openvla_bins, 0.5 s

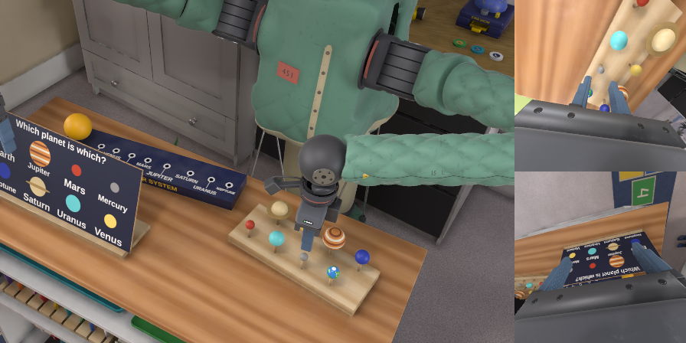R -490 -67 1006, -5 71 70, -88 -36 31, 110. L 103 129 1102, -5 71 70, 33 -65 68, 33. Camera 985, 5 -71 -70

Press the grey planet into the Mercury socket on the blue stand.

128 128 128 128 128 128 255 123 165 165 128 128 128 76
